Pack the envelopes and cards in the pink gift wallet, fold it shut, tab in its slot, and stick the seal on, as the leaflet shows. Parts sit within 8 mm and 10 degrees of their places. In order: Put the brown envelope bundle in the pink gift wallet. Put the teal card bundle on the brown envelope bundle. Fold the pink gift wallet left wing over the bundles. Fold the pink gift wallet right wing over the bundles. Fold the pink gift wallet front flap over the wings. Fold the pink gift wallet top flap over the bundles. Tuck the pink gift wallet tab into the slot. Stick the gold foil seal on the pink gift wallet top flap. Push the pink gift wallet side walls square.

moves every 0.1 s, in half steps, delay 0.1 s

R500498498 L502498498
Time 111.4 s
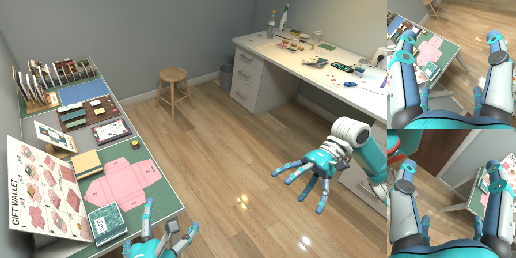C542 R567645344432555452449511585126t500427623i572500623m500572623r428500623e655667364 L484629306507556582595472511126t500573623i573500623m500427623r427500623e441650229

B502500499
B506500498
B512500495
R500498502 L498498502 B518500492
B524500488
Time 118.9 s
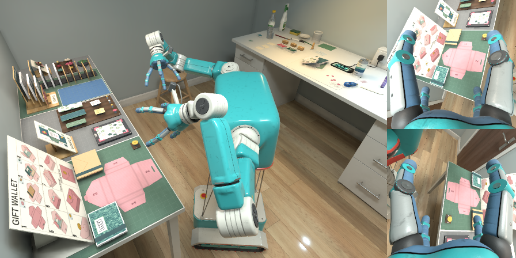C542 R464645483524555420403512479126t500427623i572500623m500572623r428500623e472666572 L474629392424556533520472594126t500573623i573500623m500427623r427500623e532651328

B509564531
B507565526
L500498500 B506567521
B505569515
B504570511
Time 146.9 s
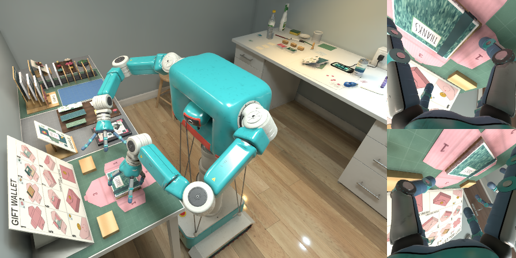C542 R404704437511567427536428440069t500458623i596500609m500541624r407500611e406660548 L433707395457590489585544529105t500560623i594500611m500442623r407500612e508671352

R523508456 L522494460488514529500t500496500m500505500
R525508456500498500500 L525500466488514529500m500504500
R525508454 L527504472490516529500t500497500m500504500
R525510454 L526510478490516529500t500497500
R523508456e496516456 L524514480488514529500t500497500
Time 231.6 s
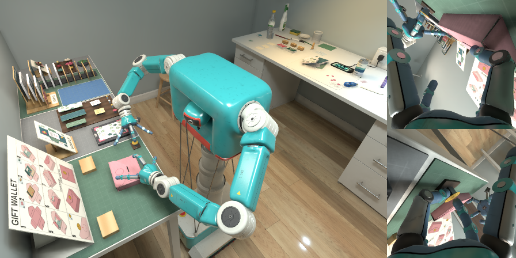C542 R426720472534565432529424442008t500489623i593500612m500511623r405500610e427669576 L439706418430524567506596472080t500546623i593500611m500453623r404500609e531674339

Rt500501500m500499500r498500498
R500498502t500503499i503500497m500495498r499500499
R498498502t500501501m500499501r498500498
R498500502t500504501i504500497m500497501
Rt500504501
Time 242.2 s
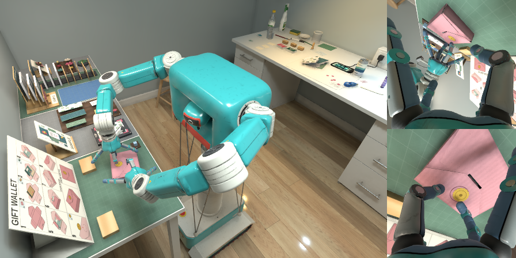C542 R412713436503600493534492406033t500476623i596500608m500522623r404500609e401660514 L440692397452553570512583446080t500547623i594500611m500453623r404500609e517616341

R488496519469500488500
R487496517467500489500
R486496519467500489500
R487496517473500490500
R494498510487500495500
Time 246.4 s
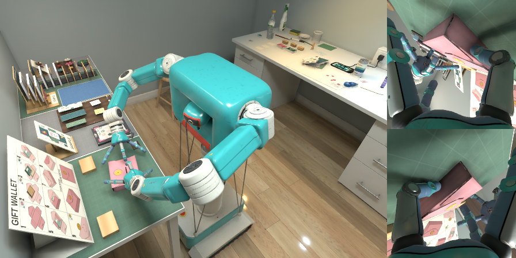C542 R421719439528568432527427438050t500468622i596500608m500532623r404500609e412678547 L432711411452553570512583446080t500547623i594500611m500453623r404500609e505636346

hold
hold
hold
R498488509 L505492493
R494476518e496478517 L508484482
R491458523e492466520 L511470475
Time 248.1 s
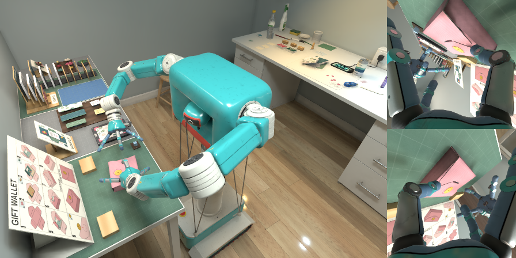C542 R417703447525568431524427436050t500468623i596500608m500532623r404500609e411664558 L427705410452553570512583446080t500547623i594500611m500453623r404500609e502630349

R484448551500512500500 L484514512
R484452551500512500500 L495514505
R491468533500508500500 L500508502
L502502500
L503502497
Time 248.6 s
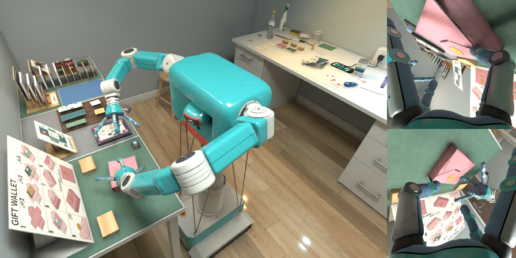C542 R414693458519568429517427434050t500468623i596500608m500532623r404500609e415654567 L424708412452553570512583446079t500546623i594500611m500453623r404500609e500633351

L503500495
L503498495t500503500
L503496493
L503498495
Lt500504500
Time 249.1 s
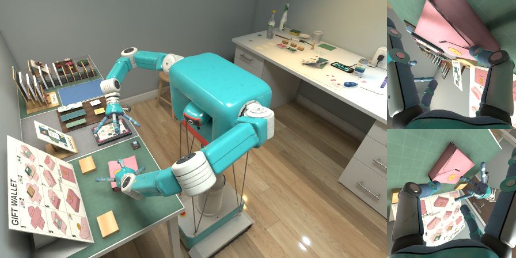C542 R414693458519568429517427434050t500468623i596500608m500532623r404500609e415654567 L424708411452553570512583446078t500545623i594500611m500453623r404500609e500633350

hold
Lt500505500
L502496502
L502490502t500505500
L502480500
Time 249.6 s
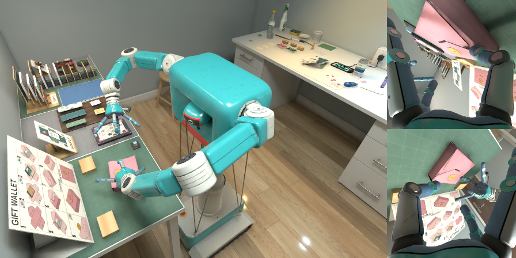C542 R414693458519568429517427434050t500468623i596500608m500532623r404500609e415654567 L424708410452553570512583446080t500546623i594500611m500453623r404500609e501633350

L508468492
L517458482t500499500
L530458467t500497500
L540462458
L549466450
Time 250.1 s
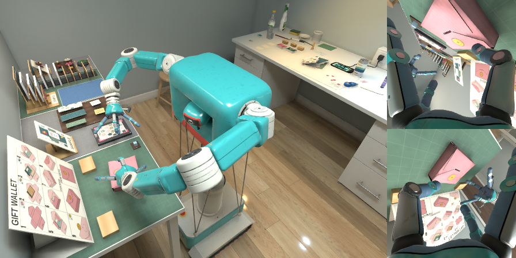C542 R414693458519568429517427434050t500468623i596500608m500532623r404500609e415654567 L429700405452553570512583446081t500548623i594500610m500453623r404500609e507624345

L552468448
L554468447
L550472450
L532482468
hold
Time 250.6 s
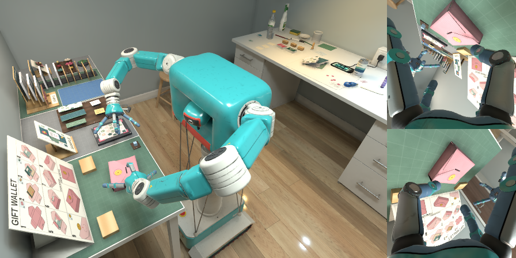C542 R414693458519568429517427434050t500468623i596500608m500532623r404500609e415654567 L442692391452553570512583446080t500547623i594500610m500453623r404500609e521616339

hold
hold
hold
L502496502
hold
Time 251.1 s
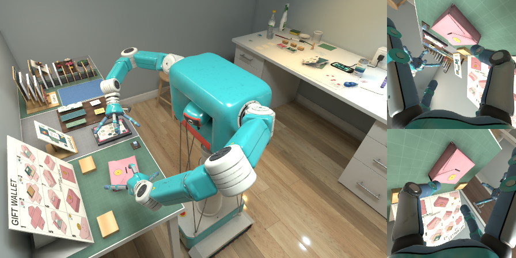C542 R414693458519568429517427434050t500468623i596500608m500532623r404500609e415654567 L442692391452553570512583446080t500547623i594500610m500453623r404500609e521616339

hold
hold
hold
hold
hold
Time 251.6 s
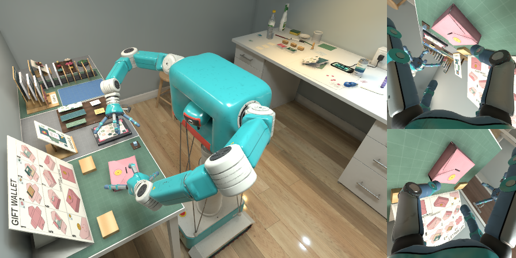C542 R414693458519568429517427434050t500468623i596500608m500532623r404500609e415654567 L443692391452553570512583446080t500547623i594500610m500453623r404500609e521616339

done
